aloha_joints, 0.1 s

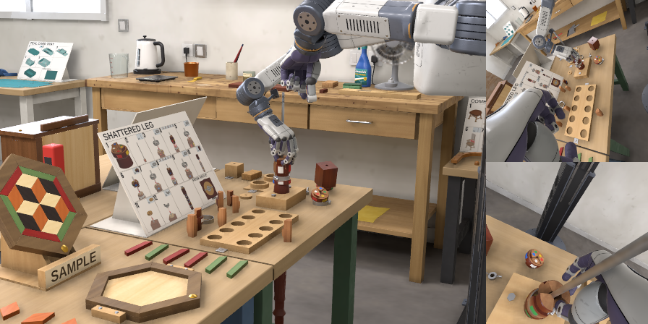R joints 78 26 -110 69 119 -81 -113, 492 -159 125, 0 -14 -99, -87 49 -7, 24, tips 15 30 124, 21 77 126, 4 60 125, -11 43 56, -22 42 51. L joints 50 90 -46 117 -61 68 131, 400 332 368, 0 0 -100, -31 95 0, 23, tips 16 -21 107, 17 -73 108, 6 -44 74, -10 -40 66, -21 -39 59. Torso joints 816. Base. Camera 331 1825 587, 14 -96 -23, -99 -14 0
[0.873, 1.574, -0.799, 2.048, -1.059, 1.182, 2.284, 0.24, 0.016, -0.021, 0.107, 0.017, -0.073, 0.108, 0.006, -0.044, 0.074, -0.010, -0.040, 0.066, -0.021, -0.039, 0.059, 1.367, 0.455, -1.917, 1.204, 2.081, -1.408, -1.972, 0.25, 0.015, 0.030, 0.124, 0.021, 0.077, 0.126, 0.004, 0.060, 0.125, -0.011, 0.043, 0.056, -0.022, 0.042, 0.051, 0.816, 0.000, 0.000, 0.000]

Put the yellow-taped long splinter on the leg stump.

[0.873, 1.575, -0.799, 2.049, -1.059, 1.182, 2.285, 0.23, 0.017, -0.020, 0.106, 0.017, -0.073, 0.108, 0.007, -0.044, 0.074, -0.010, -0.040, 0.066, -0.021, -0.039, 0.059, 1.354, 0.465, -1.901, 1.184, 2.100, -1.422, -2.012, 0.25, 0.015, 0.030, 0.124, 0.021, 0.077, 0.126, 0.005, 0.060, 0.126, -0.011, 0.043, 0.056, -0.022, 0.042, 0.051, 0.816, 0.000, 0.000, 0.000]
